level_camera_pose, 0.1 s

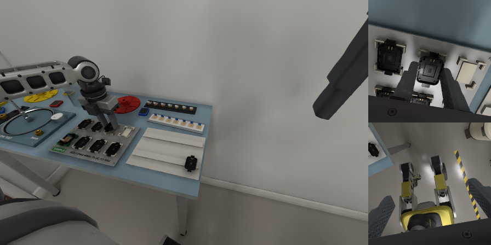R 184 72 81, 0 100 0, 91 0 -42, 110. L -279 364 393, 0 100 0, 97 0 -24, 34. Base. Head 25 42. Camera 406, 0 67 74, 100 0 0
R546518270500600500591500458110 L430591348500600500597500476034 B500500500 E500500

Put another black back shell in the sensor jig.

L430592348500600500597500476030
